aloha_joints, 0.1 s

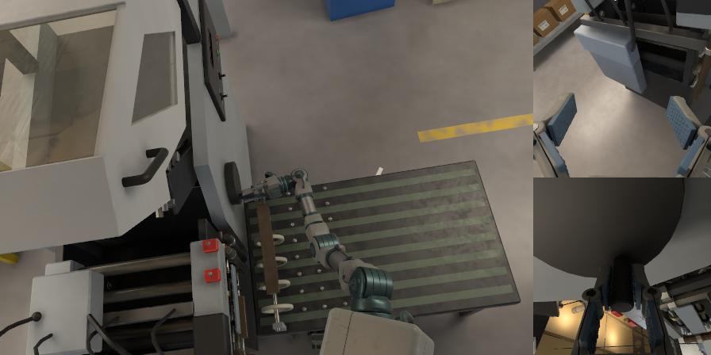R joints 31 25 72 50 -100 95 -157, 487 -611 243, 91 39 14, -8 51 -86, 22. L joints -10 52 31 144 -107 60 -20, 417 283 433, 76 -49 -42, -63 -71 -32, 96. Torso joints 283. Base. Camera 138 11 1919, 15 -38 -91, -99 -7 -13
[-0.174, 0.906, 0.538, 2.515, -1.859, 1.043, -0.350, 1.00, 0.545, 0.443, 1.264, 0.879, -1.739, 1.663, -2.741, 0.23, 0.283, 0.000, 0.000, 0.000]

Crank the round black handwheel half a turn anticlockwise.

[-0.175, 0.906, 0.538, 2.514, -1.860, 1.043, -0.350, 1.00, 0.545, 0.442, 1.263, 0.878, -1.740, 1.662, -2.740, 0.44, 0.283, 0.000, 0.000, 0.000]
